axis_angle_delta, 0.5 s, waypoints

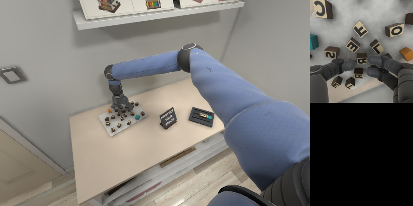R 890 -42 34, 18 -8 -98, 50 87 2, 24, tips 0 -24 158, 15 22 160, -15 22 160. Camera 137 -30 813, 67 -23 -70, -32 -95 0

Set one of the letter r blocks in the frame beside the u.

position: 0.0 -0.1 -0.1; rotation: 0.42 -0.90 -0.09 0.1; gripper: 1.3; thumb: 0.0 0.5 0.0; index: 0.0 -0.6 0.0; middle: 0.0 -0.5 0.0
